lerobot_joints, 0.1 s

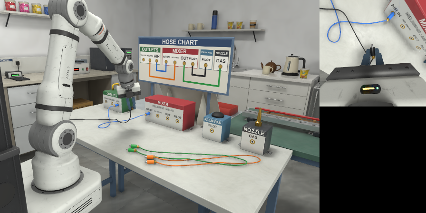R joints -4 10 119 2 33 -36, 547 41 127, 31 4 -95, 60 -78 17, 14. Torso joints 379. Base. Camera -392 -636 450, 85 46 -27, 49 -87 2
{"j1.pos": -4.4, "j2.pos": 9.6, "j3.pos": 118.5, "j4.pos": 1.6, "j5.pos": 33.4, "j6.pos": -36.0, "grip.pos": 12, "t1.pos": 379.4, "forward.pos": 0.0, "left.pos": 0.0, "turn_left.pos": 0.0}

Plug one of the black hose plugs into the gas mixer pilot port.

{"j1.pos": 1.5, "j2.pos": 11.0, "j3.pos": 116.4, "j4.pos": -0.1, "j5.pos": 35.8, "j6.pos": -25.3, "grip.pos": 0, "t1.pos": 379.4, "forward.pos": 0.1, "left.pos": 0.0, "turn_left.pos": 0.0}
